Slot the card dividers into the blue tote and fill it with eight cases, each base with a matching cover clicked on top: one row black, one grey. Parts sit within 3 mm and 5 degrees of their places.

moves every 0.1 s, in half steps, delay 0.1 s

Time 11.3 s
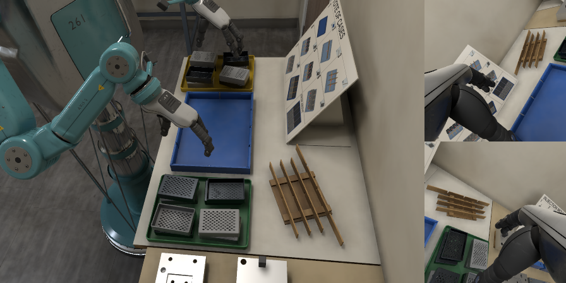C549 R472643375500600500589500454096t515488623i521606624m504606625e392631362 L491637452500600500411500546096t515512623i521394624m504394625e472627526

hold
R497506492500498500500t500506501i500494501m500494500 L503502500500504500500
R490514483500496500500t500511501i500489501m500488500 L508506501500508500500
R480526465500492500500t500511501i500488501m500488500 L516514506500516500500
R470540445500486500500t500512500i500488500m500488500 L526522509500526500500
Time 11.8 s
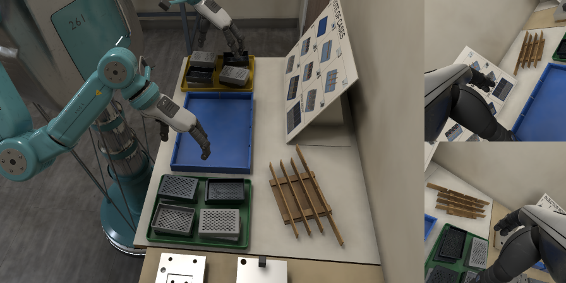C549 R470646371500600500590500457083t515498624i521595626m504596625e387631360 L493639453500600500415500552096t515512623i521394624m504394625e472626530

R465550431500484500500t500512500i500489500m500488500 L533526511500532500500
R464552430502484499500t500512500i500489500m500488500 L534528510500534500500
R470542441502486499500t500513500i500489500m500488500 L537530510500536500500
R478528459500490500500t500511500i500489500m500488500 L537530510498536501500
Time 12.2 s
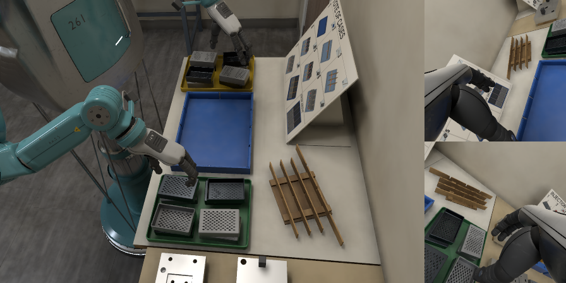C549 R463656357500600501595500467055t515511624i521582626m504582625e371629353 L500645455500600501431499572096t515512623i521394624m504394625e471621540

R489516478t500510500i500488500m500488500 L538528512498534501500
R496508491500498500500t500509500i500487500m500488500 L537530513499534498500
R499502498t500509500i500488500m500488500 L537530513499536498500
Rt500510500i500494500m500495500 L535530512500536500500
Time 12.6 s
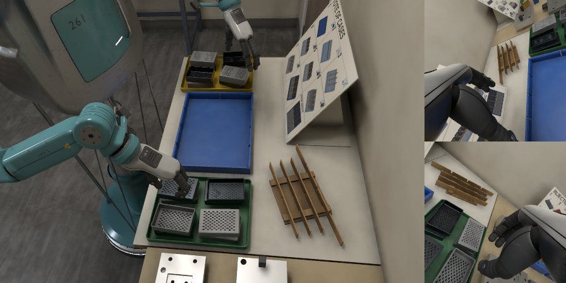C549 R461658354500600500595500470029t515523625i521567626m504567626e368628352 L508651458500600500452500588096t515512623i521394624m504394625e472617545

Rt500506500m500498500 L537528510500534500500
Rt500503499i500495499m500498499 L534526510500534500500
Rt500501500i500498500m500497500 L529520509500528500500
Rt500501500i500498500m500499500 L519516506499518498500
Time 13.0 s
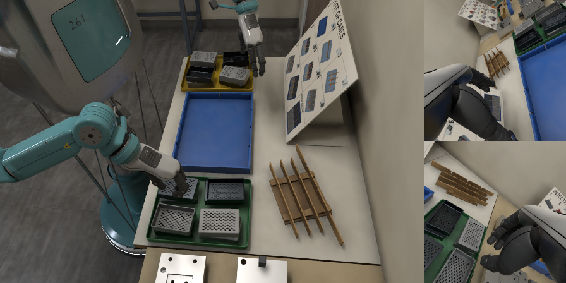C549 R461658354500600500595500470018t515529624i521561625m504563625e368628352 L515657460500600500474500597096t515512623i521394624m504394625e475614544

Rt500506499i500497499m500499500 L511508502499510498500
Rt500501500i500500499
Rt500501500i500501500 L500500500
hold
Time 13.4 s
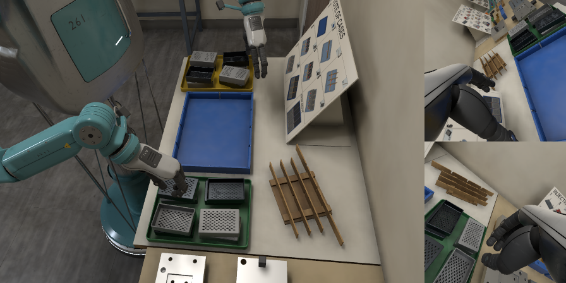C549 R461658354500600500595500470015t515532624i521561625m504563625e368628352 L517658460500600500479500598096t515512623i521394624m504394625e475614544

hold
B499498505
B496494518
B492489534
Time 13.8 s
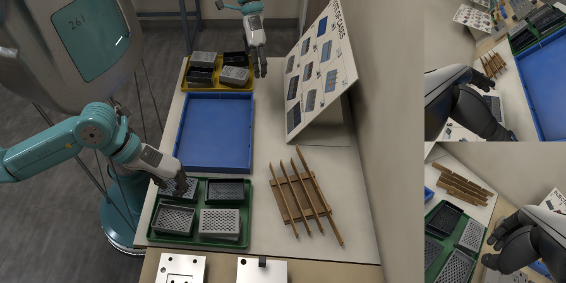C549 R463658355500600500596500472016t515531624i521562625m504563625e369628351 L516658462500600500476500597096t515512623i521394624m504394625e472614545

B488484548
B485481558
B485479564
B485478565
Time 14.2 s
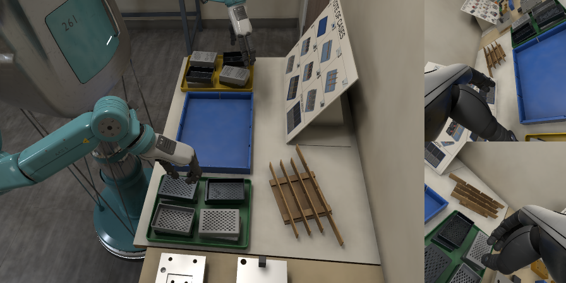C549 R470658365500600500599500489016t515531624i521562625m504563625e379628344 L504658480500600500460500592096t515512623i521394624m504394625e447614554

B486480560
B488483550
B491488538
B495493522
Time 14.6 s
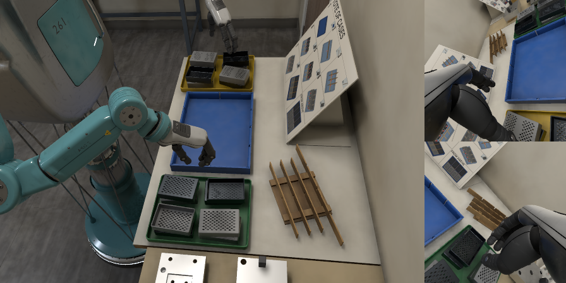C549 R476658374500600500600500505016t515531624i521562625m504563625e390628340 L491658493501600500446500584096t515512623i521394624m504394625e422614557

hold
hold
hold
hold
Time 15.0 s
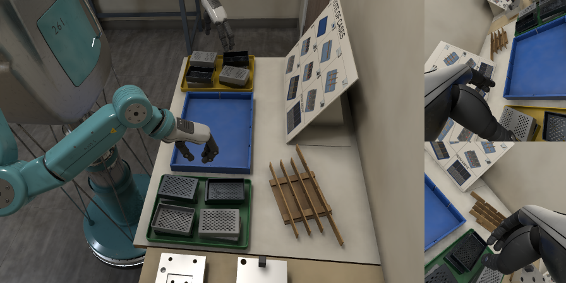C549 R477658375500600500600500506016t515531624i521562625m504563625e390628339 L490658494500600500445500583096t515512623i521394624m504394625e421614557

hold
hold
hold
R500498500e503506498 Le501504502
Re505510496 L500498500
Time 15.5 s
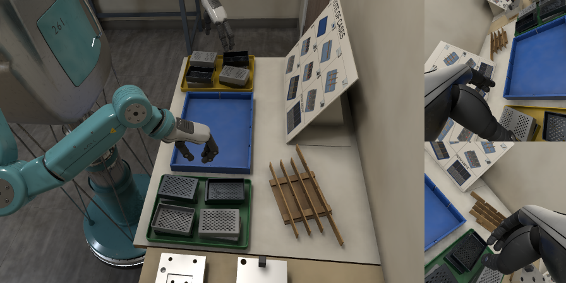C549 R476658375500600500600500506016t515531624i521562625m504563625e391629339 L490658494500600500445500583096t515512623i521394624m504394625e421615557

Re508512497 Le504510505
Re508514497 Le505512504
Re509518496 Le505516504
Re511520495 Le506518505
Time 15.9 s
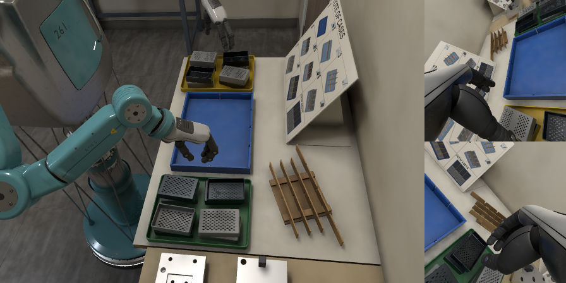C549 R476658375500600500600500506016t515531624i521562625m504563625e392632338 L490658494501600500445500583096t515512623i521394624m504394625e422617558

Re514522495 Le506520505
Re515524494 L500498500e509522506
R500498500e518526494 Le509524506
Re521530495 Le512524506
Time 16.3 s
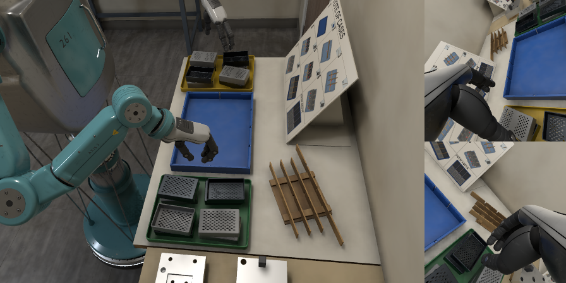C549 R476658375500600500600500506016t515531624i521562625m504563625e395637337 L490658494501600500445500583096t515512623i521394624m504394625e424622559

Re523530494 Le512526506
Re524530495 Le513528505
Re524530495 Le512528503
Re525530497 L500498500e515528504
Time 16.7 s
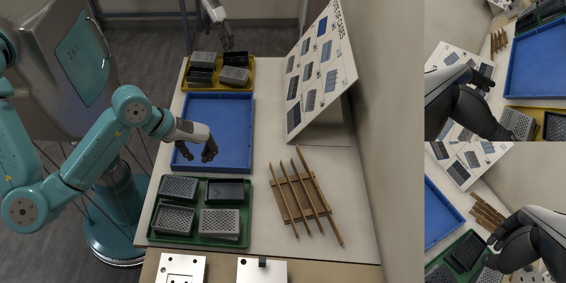C549 R476658375500600500600500506016t515531624i521562625m504563625e400644336 L490658494501600500445500583096t515512623i521394624m504394625e426628560

Re526530496 Le515528504
Re529528496 Le515528504
Re529528496 Le517528503
Re529528496 Le517528503
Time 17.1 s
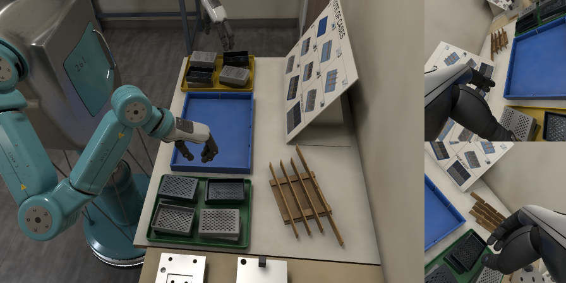C549 R476658375500600500600500506016t515531624i521562625m504563625e406650335 L490657494501600500445500583096t515512623i521394624m504394625e430634561

Re530528498 Le518528502
Re533526498 Le518528502
Re533526498 Le520528500
Re534526500 Le519528499
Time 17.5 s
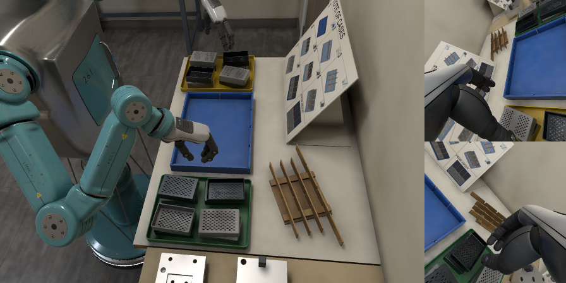C549 R476658375500600500600500506016t515531624i521562625m504563625e412656334 L490657494501600500445500583096t515512623i521394624m504394625e433640561

Re534524500 Le519528499
Re534522500 L500502500e520526498
Re534522500 Le520526498
R500502500e533520501 Le520524498
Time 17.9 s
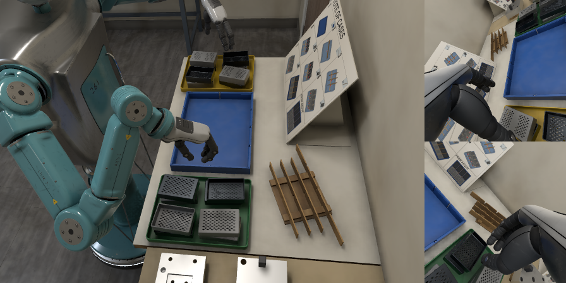C549 R476658375500600500600500506016t515531624i521562625m504563625e420661335 L490658494500600500445500583096t515512623i521394624m504394625e438646561

Re526514499 Le516520498
Re518506494 Le513514498
Re512500489 Le510512497
hold
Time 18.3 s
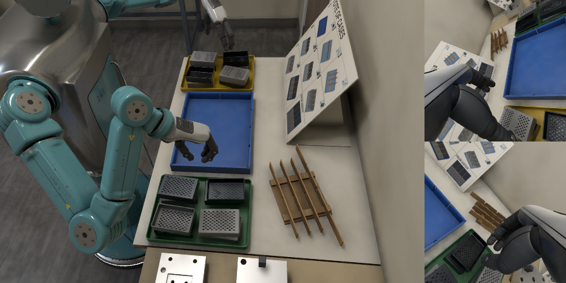C549 R476658375500600500600500506016t515531624i521562625m504563625e424663333 L490658494501600500445500583096t515512623i521394624m504394625e441649561

Re506498491 L502502499e506508498
R501502502
L500504500
hold
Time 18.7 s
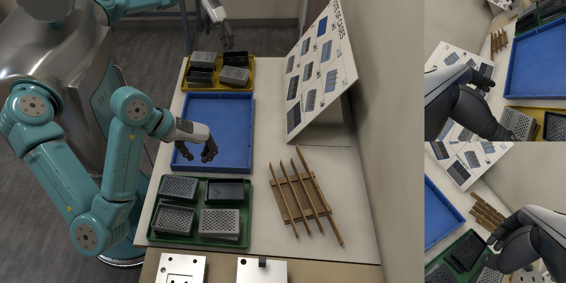C549 R476658375500600500600500506016t515531624i521562625m504563625e425663332 L490658494500600500445500583096t515512623i521394624m504394625e442650561

hold
hold
hold
Lm500502500
Li498500500m500519499
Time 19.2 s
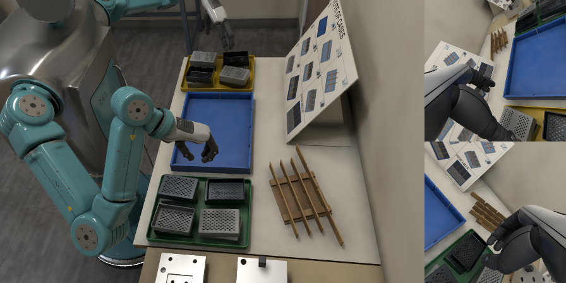C549 R476658375500600500600500506016t515531624i521562625m504563625e425663332 L490658494500600500445500583096t515512623i521394624m504394625e442650561

Li496500500m500544485
Li495500500m501556462
Lm502543456
Li498500500m502519467
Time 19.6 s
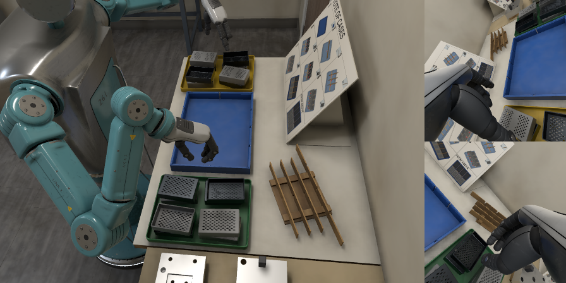C549 R476658375500600500600500506016t515531624i521562625m504563625e425663332 L490658494500600500445500583074t515512623i517395624m505452592e442650561

Lm501505486
Lm500501493
Lm500500495
R510504500e498494494
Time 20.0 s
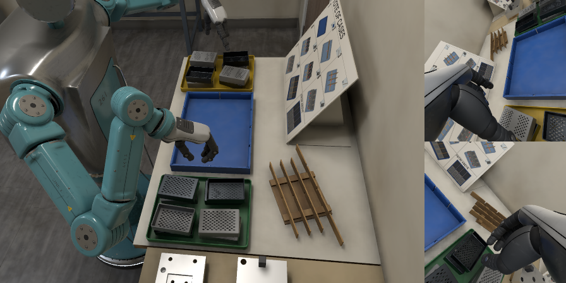C549 R476658375500600500600500506016t515531624i521562625m504563625e425663332 L490658494500600500445500583072t515512623i516395624m506457576e442650561

R524508500500498500500e498486487
R548516502e500476483
R572524505500496497500e504470485
R591530503501496494500e513478498
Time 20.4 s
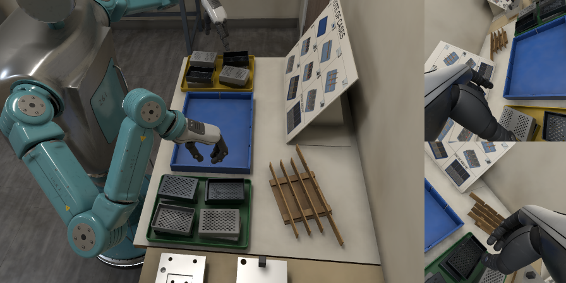C549 R486661376500600500600500508016t515531624i521562625m504563625e425658330 L490658494500600500445500583072t515512623i516395624m506456574e442650561

R600532505501496494500e527494517
R602534505501494494500
R601534506501494494500
R601534506501496494500
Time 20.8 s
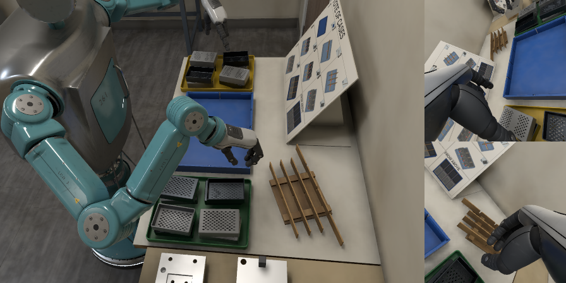C549 R508668377502600501599498512016t515531624i521562625m504563625e432657335 L490658494500600500445500583072t515512623i516395624m506456574e442651561

R602532505499496496500
R603534507499494496500
R602534508501494494500
R599536508501496494500
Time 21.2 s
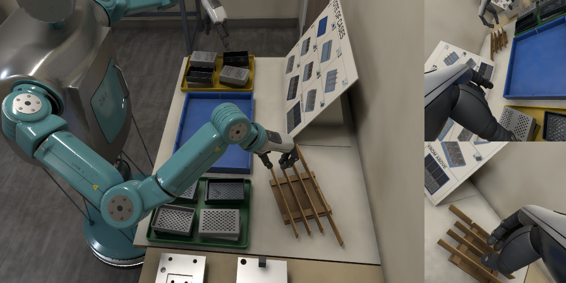C549 R530676378504600501599496516016t515531624i521562625m504563625e442656347 L490658494500600500445500583072t515512623i516395624m506456574e442651561

R598540506500496493500
R588546506498496494500
R572552505499496496500
R550550504
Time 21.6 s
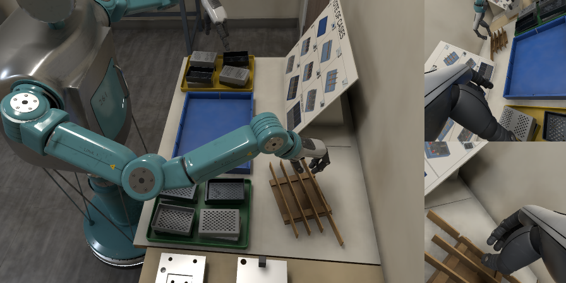C549 R548685379506600502598494519016t515531624i521562625m504563625e452650361 L490658494500600500445500583072t515512623i516395624m506456574e442651561

R527540503
R512524503
hold
hold
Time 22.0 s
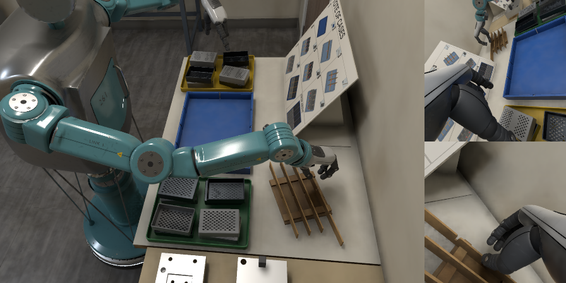C549 R552691380507600502598493519016t515531624i521562625m504563625e454648366 L490658494500600500445500583072t515512623i516395624m506456574e442651561

hold
R500502500
R500506500
R500510500
R500516500
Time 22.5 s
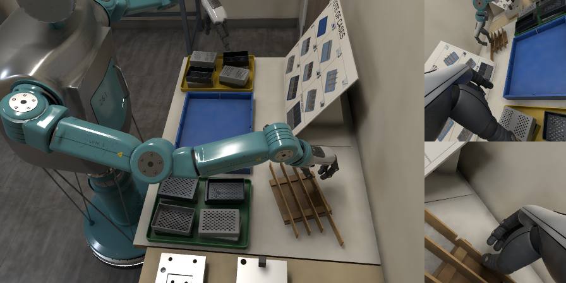C549 R552692380507600502598493519016t515531624i521562625m504563625e454649366 L490658494500600500445500583072t515512623i516395624m506456574e442651561

R500524500500500497500
R498528501
R499526498
R500518500
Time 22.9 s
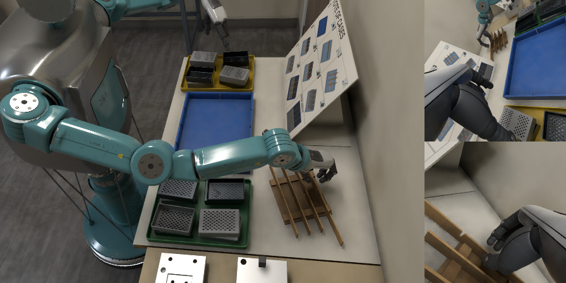C549 R552696380508600502598491519016t515531624i521562625m504563625e453651366 L490658494500600500445500583072t515512623i516395624m506456574e442651561

R500514500
hold
hold
hold
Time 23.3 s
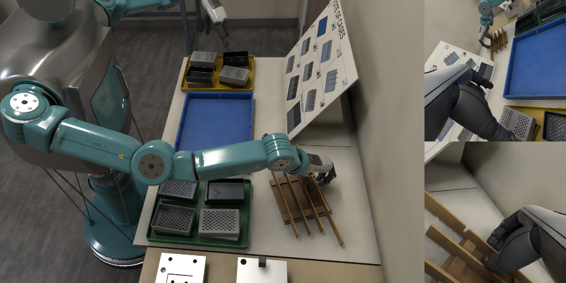C549 R552699379508600502598491519016t515531624i521562625m504563625e453652367 L490658494500600500445500583072t515512623i516395624m506456574e442651561

Rt500504500i500495500m500495500
hold
Rt500504500i500495500m500495500
Rt500504500i500494500m500495500
Rt500504500i500495500m500495500
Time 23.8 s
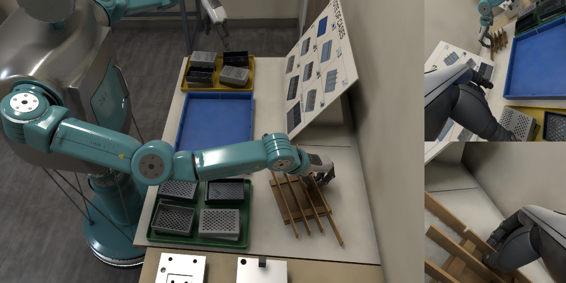C549 R552699379508600502598491519007t515535624i521557626m504557625e453652367 L490658494500600500445500583072t515512623i516395624m506456574e442651561

Rt500504500i500494500m500495500
Rt500504500m500495500
Rt500502499i500498499m500500499
Rt500506498i499496498m500499499
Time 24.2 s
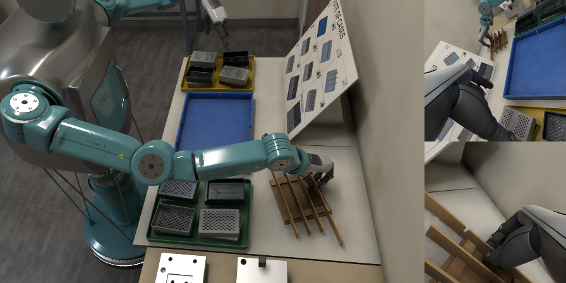C549 R552699379508600502598491519000t515537625i521553626m504553626e453652367 L490658494500600500445500583072t515512623i516395624m506456574e442651561

R500502500t501508497i499495498
Rt501508497m500497499
Ri500494498
R500496500
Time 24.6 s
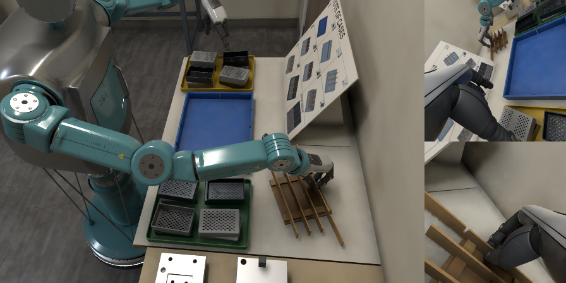C549 R552699379508600502598491519000t515539624i521552626m504553625e453652367 L490658494500600500445500583072t515512623i516395624m506456574e442651561

R500488500
R500474500
R500458500
R494446502
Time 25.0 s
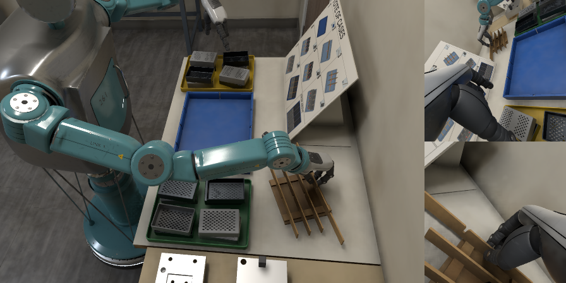C549 R552695380508600502598492519000t515538624i521552626m504553625e453650366 L490658494500600500445500583072t515512623i516395624m506456574e442651561

R483440507
R464450518500502500500
R439470532500504503500e468534452
R419488541500506503500e461542452
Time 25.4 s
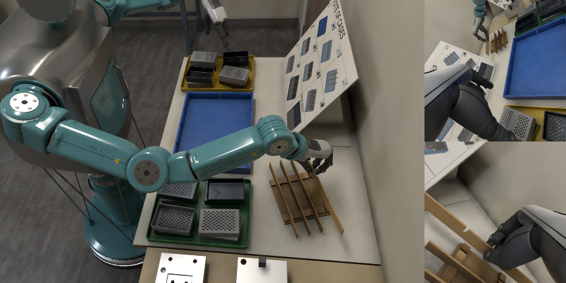C549 R546684382509600501598491518000t515538624i521552626m504553625e449654358 L490658494500600500445500583072t515512623i516395624m506456574e442651561

R408496547501506502500
R405498549501506502500
R405502549500506503500
R408502554500506503500
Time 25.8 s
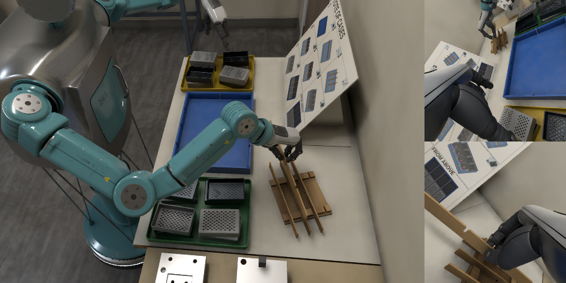C549 R526682392509600501599491513000t515538624i521552626m504553625e441663351 L490658494500600500445500583072t515512623i516395624m506456574e442650561

R413502557500506503500
R419500566500508503500
R430500577498510501500
R437500587498512501500
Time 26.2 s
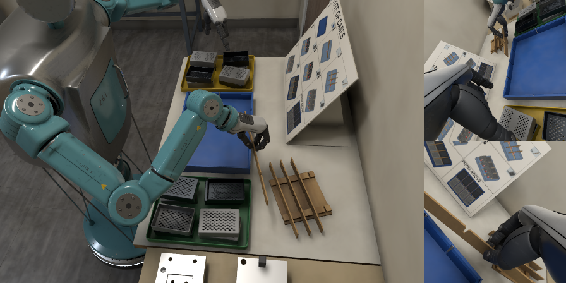C549 R508682405508600500599492507000t515538624i521552626m504553625e438669354 L490658494500600500445500583072t515512623i516395624m506456574e442650561

R442498591500514503500
R445498591498514504500e527502569
R445498591497512502500e536482560
R447504587498512501500e536470550
